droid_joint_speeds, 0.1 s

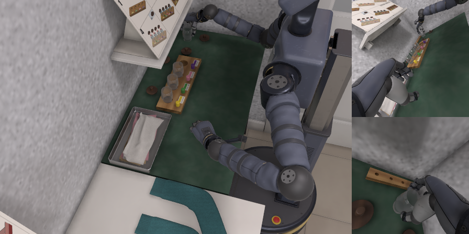R joints 15 26 3 91 10 -63 19, 602 -422 61, 16 -6 -98, 92 -34 18, 56, tips 15 11 124, 24 82 125, 6 82 125, -10 40 66, -22 39 59. L joints 80 111 -116 138 128 -19 -74, 299 269 157, 21 -27 -94, -57 74 -35, 40, tips 15 -19 124, 21 -74 125, 4 -74 126, -13 -75 122, -28 -77 110. Torso joints 757. Base. Camera 67 1087 1372, 24 -57 -79, -94 -33 -5

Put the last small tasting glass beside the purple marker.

[0.00, 0.00, 0.00, 0.00, 0.00, 0.00, 0.00, 0.49, 0.001, 0.022, 0.000, 0.000, -0.035, 0.000, 0.000, -0.034, 0.000, 0.000, 0.000, 0.000, 0.000, 0.000, 0.000, 0.00, 0.00, 0.00, 0.00, 0.00, 0.00, 0.00, 0.58, 0.000, 0.000, 0.000, 0.000, 0.000, 0.000, 0.000, 0.000, 0.000, 0.000, 0.000, 0.000, 0.000, 0.000, 0.000, 0.000, 0.000, 0.000, 0.00]
